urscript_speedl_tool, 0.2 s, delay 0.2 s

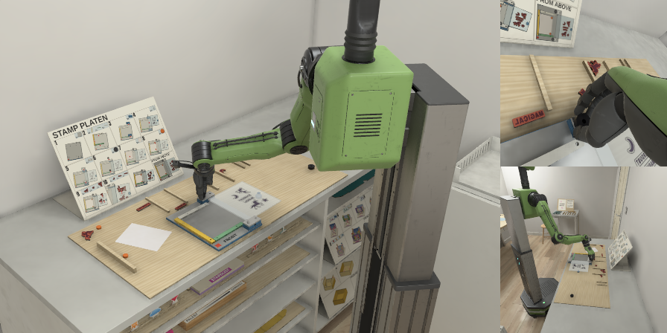R -147 1018 1631, -2 100 -3, 1 3 100, 16, tips 13 31 124, 25 60 124, 5 64 125, -10 43 56. Base. Camera 1067, 1 49 87, 100 -2 0

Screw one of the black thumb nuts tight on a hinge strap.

speedl(in_tool([0.002, 0.002, -0.001, 0.01, -0.01, 0.43]), a=5)
rq_move(252)
set_thumb([0.000, 0.000, 0.000])
set_index([0.000, 0.000, 0.000])
set_middle([0.000, 0.000, 0.000])
set_ring([0.000, 0.000, 0.000])
set_base([0.000, 0.000, 0.00])
